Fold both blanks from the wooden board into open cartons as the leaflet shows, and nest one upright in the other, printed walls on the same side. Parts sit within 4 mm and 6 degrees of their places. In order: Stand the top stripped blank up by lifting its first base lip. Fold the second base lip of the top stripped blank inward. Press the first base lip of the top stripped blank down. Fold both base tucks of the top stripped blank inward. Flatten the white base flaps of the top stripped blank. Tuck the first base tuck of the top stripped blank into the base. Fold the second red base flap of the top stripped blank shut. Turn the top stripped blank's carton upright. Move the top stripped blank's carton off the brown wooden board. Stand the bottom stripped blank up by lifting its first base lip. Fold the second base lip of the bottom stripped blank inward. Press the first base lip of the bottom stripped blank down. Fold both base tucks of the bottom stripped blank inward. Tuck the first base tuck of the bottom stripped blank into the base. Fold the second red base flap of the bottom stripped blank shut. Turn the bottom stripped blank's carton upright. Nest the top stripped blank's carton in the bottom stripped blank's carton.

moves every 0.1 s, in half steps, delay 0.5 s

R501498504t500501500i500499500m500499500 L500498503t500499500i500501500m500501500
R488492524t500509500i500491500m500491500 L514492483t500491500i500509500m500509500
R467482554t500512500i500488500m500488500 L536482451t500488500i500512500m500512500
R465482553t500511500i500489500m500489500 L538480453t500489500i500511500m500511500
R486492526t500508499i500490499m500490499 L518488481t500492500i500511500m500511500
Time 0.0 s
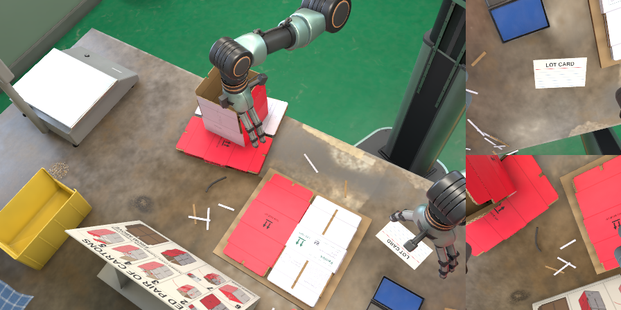C558 R478724409500600500557500418126t500425646i512574647m488574647e535684462 L573733327500600500443500582126t500575645i512426647m488426647e635701369

Rt500506500i500489500m500489500 Lt500493500i500511500m500511500
Rt500506500i500489500m500489500 L500498503t500494500i500511500m500511500
R500498503t500506500i500488500m500488500 Lt500494500i500511500m500511500
Rt500507500i500489500m500489500 Lt500494500i500511500m500511500
Rt500508500i500489500m500489500 Lt500493500i500511500m500511500
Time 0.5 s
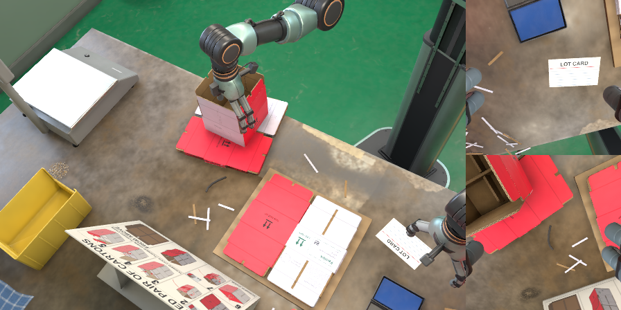C558 R472721417500600500557500418106t500438646i512561647m488561647e531686467 L579730319500600500443500582107t500563646i512439647m488439647e640697364

R502496507t500508500i500488500m500488500 L502496507t500492500i500511500m500511500
Rt500509500i500488500m500488500 Lt500491500i500512500m500512500
Rt500509500i500489500m500489500 L501496504t500491500i500512500m500512500
Rt500509500i500495500m500495500 Lt500491500i500505500m500505500
Rt500511500i500496500m500496500 Lt500490500i500505500m500505500
